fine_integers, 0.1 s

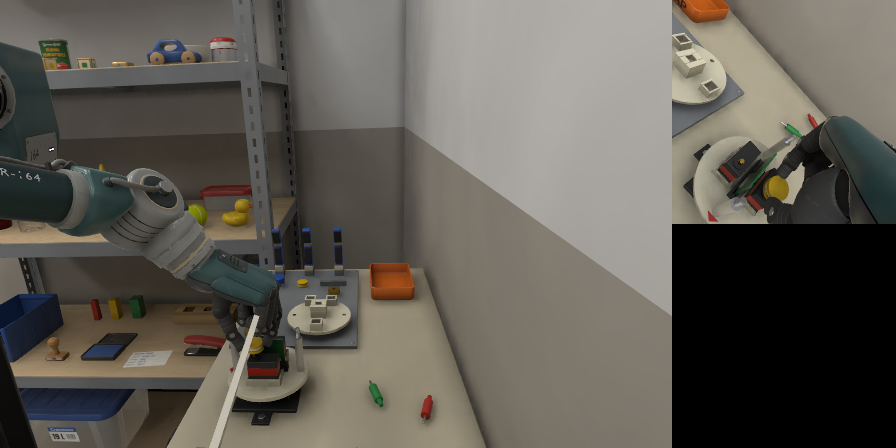R 407 -308 92, 1 -1 -100, 100 -9 1, 10, tips 15 30 124, 16 64 125, 6 45 63, -10 43 56, -22 42 51. Base. Camera 389 -793 397, 26 92 -30, 96 -29 -4
40696,-30753,9214,23123,21123,4,986,1518,2981,12366,1602,6414,12487,646,4520,6272,-1009,4300,5594,-2180,4177,5083,0,0,0

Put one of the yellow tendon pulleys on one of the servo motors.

40537,-30743,9054,22993,21004,70,0,1568,3761,12164,1694,5631,12288,649,4441,6286,-1021,4327,5576,-2110,4097,5155,-2,-6,-1
